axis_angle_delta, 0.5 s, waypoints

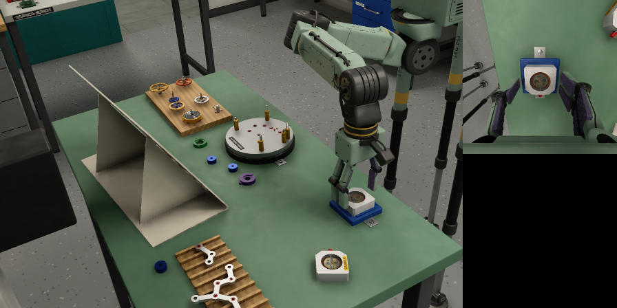R 670 326 53, 0 0 -100, 100 1 0, 74. Camera 1222 969 729, -33 -76 -56, -89 45 -9

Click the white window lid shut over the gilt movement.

position: -1.8 -1.3 8.8; rotation: 0.60 -0.80 0.00 10.5
